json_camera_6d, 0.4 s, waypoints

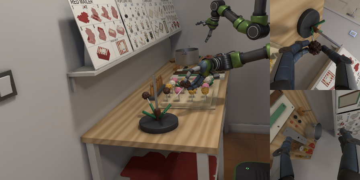R 507 -437 1916, -38 33 87, -37 -91 19, 126, tips 0 -75 146, 12 74 147, -12 74 147. L 243 -30 1186, -76 64 -7, -40 -57 -72, 30, tips 0 25 145, 12 -23 146, -12 -23 147. Base. Camera 507, -12 -95 -29
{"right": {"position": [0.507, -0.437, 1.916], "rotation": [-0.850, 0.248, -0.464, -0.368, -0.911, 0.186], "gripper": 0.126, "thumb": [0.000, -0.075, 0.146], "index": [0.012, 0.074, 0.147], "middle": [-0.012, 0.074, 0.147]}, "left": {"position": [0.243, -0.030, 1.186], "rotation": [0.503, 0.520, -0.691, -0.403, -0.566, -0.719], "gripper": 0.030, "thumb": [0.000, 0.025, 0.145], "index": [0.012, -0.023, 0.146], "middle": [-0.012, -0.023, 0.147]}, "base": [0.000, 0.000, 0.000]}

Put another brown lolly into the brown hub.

{"right": {"position": [0.507, -0.437, 1.917], "rotation": [-0.850, 0.248, -0.464, -0.368, -0.911, 0.187], "gripper": 0.126, "thumb": [0.000, -0.075, 0.146], "index": [0.012, 0.074, 0.147], "middle": [-0.012, 0.074, 0.147]}, "left": {"position": [0.228, -0.004, 1.178], "rotation": [0.500, 0.526, -0.688, -0.378, -0.583, -0.719], "gripper": 0.016, "thumb": [0.000, 0.015, 0.142], "index": [0.012, -0.014, 0.144], "middle": [-0.012, -0.013, 0.144]}, "base": [0.000, 0.000, 0.000]}
